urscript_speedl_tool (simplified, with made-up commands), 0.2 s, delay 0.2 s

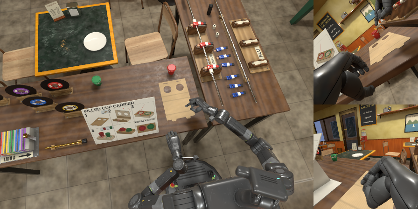R 202 1230 458, -80 60 3, -28 -41 87, 0, tips 21 44 80, 17 48 125, 6 43 75, -10 40 66, -22 39 60. L 117 1312 273, -10 87 49, 17 50 -85, 37, tips 15 -21 125, 21 -73 126, 4 -72 125, -12 -72 122, -28 -75 109. Base. Camera 1357, 1 93 36, 100 -1 0

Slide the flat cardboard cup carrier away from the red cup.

right: speedl(in_tool([-0.114, 0.038, 0.135, 0.19, 0.00, -0.06]), a=5)
right: rq_move(255)
right: set_thumb([0.000, 0.000, 0.000])
right: set_index([0.000, 0.000, 0.000])
right: set_middle([0.000, 0.000, 0.000])
right: set_ring([0.000, 0.000, 0.000])
right: set_little([0.000, 0.000, 0.000])
left: speedl(in_tool([-0.002, -0.001, 0.002, 0.00, 0.00, 0.00]), a=5)
left: rq_move(159)
left: set_thumb([0.000, 0.000, 0.000])
left: set_index([0.000, 0.000, 0.000])
left: set_middle([0.000, 0.000, 0.000])
left: set_ring([0.000, 0.000, 0.000])
left: set_little([0.000, 0.000, 0.000])
set_base([0.000, 0.000, 0.00])
